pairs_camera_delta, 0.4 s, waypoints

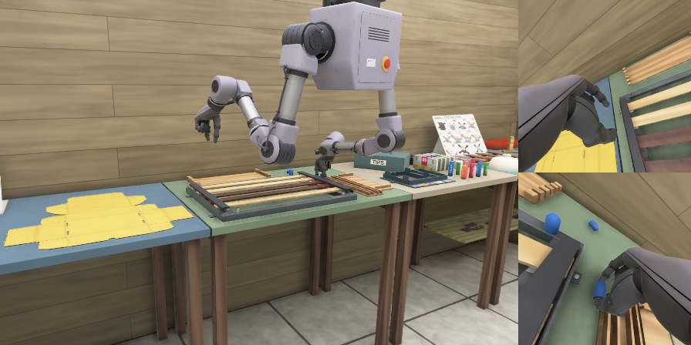R 305 22 1915, -1 97 23, -25 -23 94, 13, tips 14 26 124, 22 66 125, 5 43 71, -11 40 63, -27 38 57. L -187 -131 1489, -1 97 23, 68 17 -72, 26, tips 15 -18 124, 23 -75 125, 5 -43 74, -11 -40 66, -27 -38 59. Base. Camera 462, 0 -98 -22

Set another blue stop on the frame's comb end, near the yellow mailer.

R: position x=+0 y=-20 z=-5 grip=-13 thumb thumb_x=+2 thumb_y=+14 thumb_z=-3 index index_x=-1 index_y=-13 index_z=-4 middle middle_x=+0 middle_y=+0 middle_z=-5 ring ring_x=+0 ring_y=+0 ring_z=-4 little little_x=+0 little_y=+0 little_z=-2 | L: grip=+1 thumb thumb_x=+0 thumb_y=+0 thumb_z=+0 index index_x=+0 index_y=+0 index_z=+0 middle middle_x=+0 middle_y=+0 middle_z=+0 ring ring_x=+0 ring_y=+0 ring_z=+0 little little_x=+0 little_y=+0 little_z=+0 | base forward=+0 left=+0 turn_left=+0.0
